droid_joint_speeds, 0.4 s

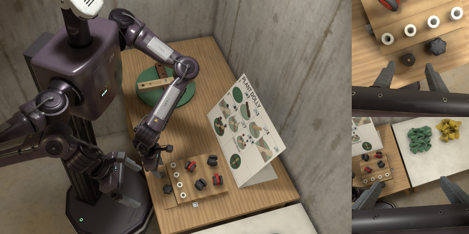R joints 80 113 -52 144 -63 15 -71, 391 -314 444, 60 24 -76, 40 -91 3, 110. L joints 72 -2 -113 93 -75 -35 22, 347 -46 75, 28 7 -96, 23 -97 0, 55. Torso joints 871. Base. Camera 650 -731 1393, -21 58 -79, 93 37 3

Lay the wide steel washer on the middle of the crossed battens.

[0.00, 0.00, 0.00, 0.00, 0.00, 0.00, 0.00, 0.00, -0.02, 0.00, -0.04, -0.04, 0.05, -0.03, -0.04, 0.54, 0.000, 0.000, 0.000, 0.000]
